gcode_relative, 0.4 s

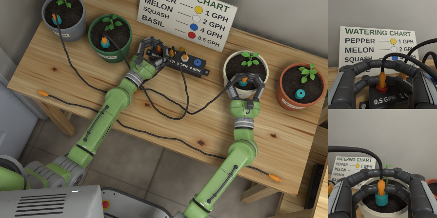R 665 -243 973, 96 27 5, 27 -96 1, 0, tips 19 -9 129, 18 6 130, -18 10 129, -18 -14 129. L 714 66 877, 97 -24 3, -24 -97 0, 0, tips 18 8 128, 18 -7 130, -18 -12 129, -18 12 129. Base. Camera 102 -175 2226, 27 10 -96, 36 -93 0

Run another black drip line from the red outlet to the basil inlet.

T1 G91 G1 X2.2 Y-0.2 Z18.7
T2 G91 G1 X2.4 Y-0.9 Z13.0
